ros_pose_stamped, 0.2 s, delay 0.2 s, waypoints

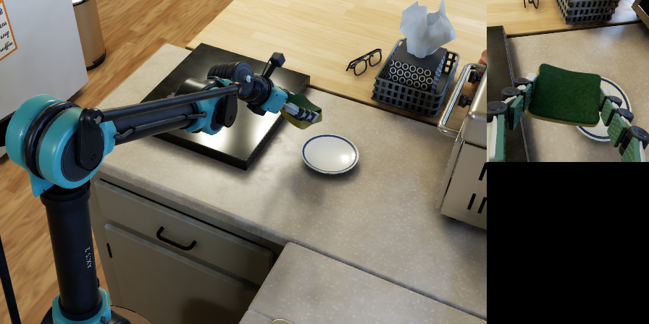R 894 -159 1035, 69 -35 -63, -45 -89 -1, 77. Camera -175 -567 1964, 63 33 -70, 46 -89 0
pose: {position: {x: 0.8945, y: -0.1590, z: 1.0348}, orientation: {x: 0.879, y: -0.213, z: 0.416, w: 0.097}}
gripper: {position: 0.0767}

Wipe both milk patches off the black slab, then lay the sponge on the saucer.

pose: {position: {x: 0.8879, y: -0.2325, z: 0.9968}, orientation: {x: 0.868, y: -0.254, z: 0.409, w: 0.121}}
gripper: {position: 0.0748}
